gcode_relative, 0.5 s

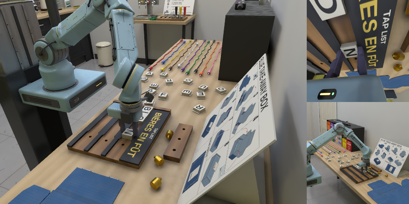R 577 -233 39, 0 -1 -100, 100 0 0, 35. Base. Camera 868 -736 473, -34 80 -49, 93 38 -4

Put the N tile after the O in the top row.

G91 G1 X-0.5 Y45.7 Z0.9 A0.0 B0.0 C0.0 S0.0
